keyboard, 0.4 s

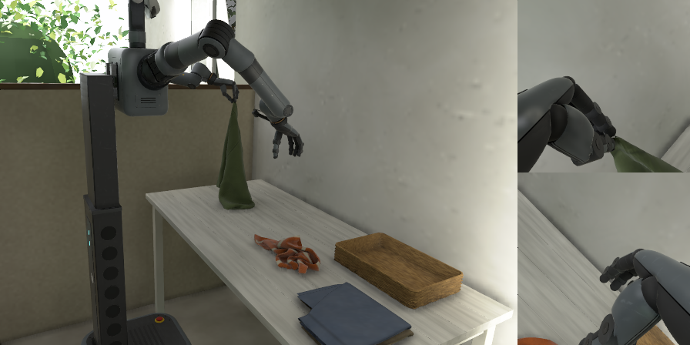R 117 359 1603, -1 100 0, 74 1 67, 79, tips 17 -1 124, 28 94 125, 6 94 125, -17 94 121. L -117 212 2148, 42 91 7, -89 42 -16, 0, tips 15 -35 123, 24 -49 124, 6 -49 125, -13 -48 121. Base. Camera 1548, 1 27 96, 100 -4 0

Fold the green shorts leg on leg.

-
